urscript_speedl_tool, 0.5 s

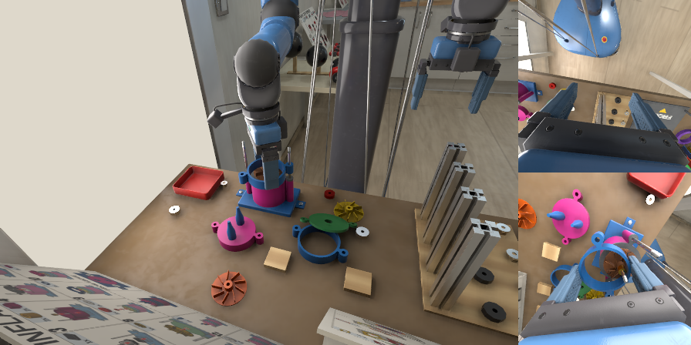R -14 347 468, 0 100 0, -22 0 98, 84. L 360 249 524, 0 100 0, 93 0 -36, 94. Base. Camera 462, -5 60 80, 100 8 0

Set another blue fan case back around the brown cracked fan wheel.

speedl(in_tool([-0.003, 0.022, -0.070, 0.00, 0.01, 0.39]), a=5) # right
rq_move(41) # right
speedl(in_tool([0.000, 0.000, 0.000, 0.00, 0.00, 0.00]), a=5) # left
rq_move(0) # left
set_base([0.000, 0.000, 0.000])
